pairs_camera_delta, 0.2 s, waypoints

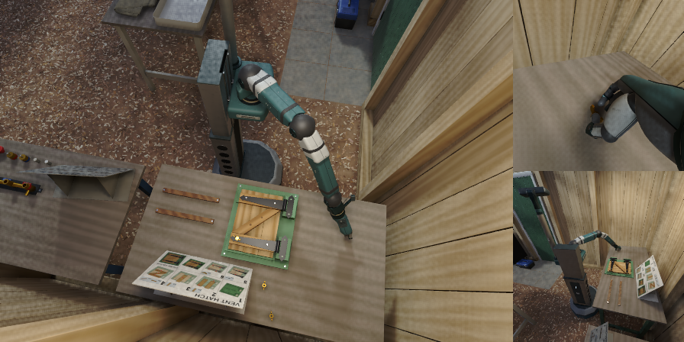R 438 278 1331, 34 30 89, 20 90 -38, 10, tips 18 29 106, 17 65 108, 6 44 74. Base. Camera 2198, -1 -38 -92

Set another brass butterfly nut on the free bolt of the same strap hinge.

position x=-1 y=+3 z=+3 rotation rx=-0.1 ry=+1.0 rz=+0.7 grip=-1 thumb thumb_x=+0 thumb_y=+0 thumb_z=+0 index index_x=+0 index_y=+0 index_z=+0 middle middle_x=+0 middle_y=+0 middle_z=+0 | base forward=+0 left=+0 turn_left=+0.0
